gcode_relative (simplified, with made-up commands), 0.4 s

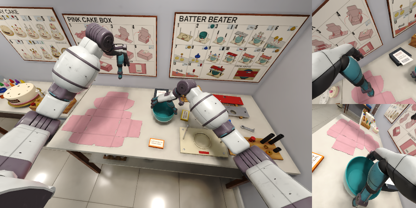R 656 21 105, 0 0 -100, 25 97 0, 119, tips 23 -27 144, 30 143 146, 6 142 147. L 743 286 348, 0 0 -100, -100 0 0, 119, tips 21 13 152, 30 -130 154, 6 -130 154. Base. Camera 107 10 748, 68 8 -73, 12 -99 0

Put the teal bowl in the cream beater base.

T1 G91 G1 X-0.5 Y0.9 Z92.6
T1 M100 (thumb) -1.8 -1.4 -1.3
T1 M100 (middle) 0.8 -1.1 0.4
